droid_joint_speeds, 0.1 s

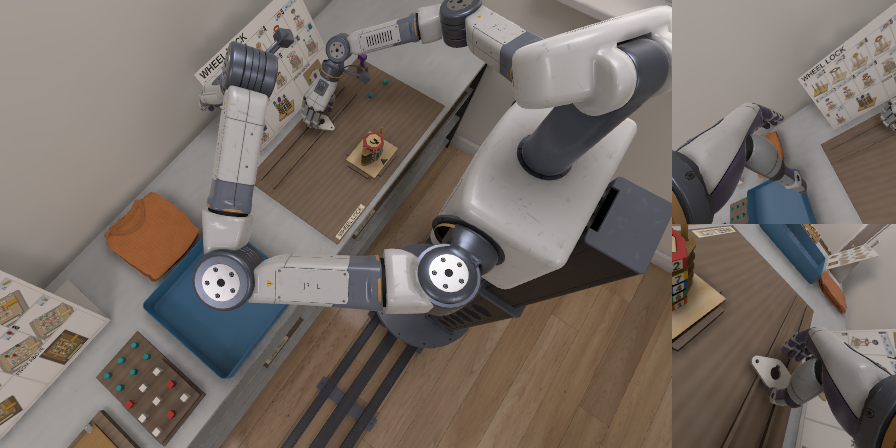R joints 70 32 -92 64 118 -51 -77, 610 -134 888, 7 1 -100, 0 100 1, 60, tips 15 10 124, 21 85 125, 4 84 125, -12 85 122, -27 87 109. L joints 87 37 -61 103 60 -99 56, 586 145 1243, 0 0 -100, -100 0 0, 96, tips 15 12 123, 21 -106 124, 4 -106 125, -13 -107 122, -28 -104 102. Torso joints 796. Base. Camera 126 401 1880, 22 -25 -94, -81 -59 -3

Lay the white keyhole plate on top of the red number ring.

[-0.10, -0.07, 0.04, -0.14, 0.00, 0.02, -0.10, 0.38, 0.000, 0.000, 0.000, 0.000, 0.000, 0.000, 0.000, 0.000, 0.000, 0.000, 0.000, 0.000, 0.000, 0.000, 0.000, 0.00, 0.00, 0.00, 0.01, 0.00, 0.00, 0.00, 0.00, 0.000, 0.000, 0.000, 0.000, 0.000, 0.000, 0.000, 0.000, 0.000, 0.000, 0.000, 0.000, 0.000, 0.000, 0.000, 0.000, 0.000, 0.000, 0.00]
